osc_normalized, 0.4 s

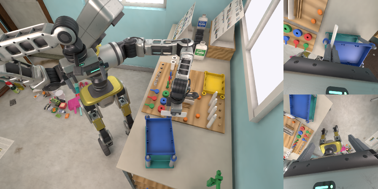R 281 -74 499, 0 0 -100, 0 -100 0, 110. L 443 241 224, 0 0 -100, 77 -63 0, 3. Base. Camera 737 -102 929, -54 30 -78, 52 85 -4

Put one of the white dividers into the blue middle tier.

[0.000, 0.000, 0.000, 0.000, 0.000, 0.000, -1.00, 0.235, -0.478, 0.106, 0.000, 0.003, 0.120, 0.99, 0.000, 0.000, 0.000]
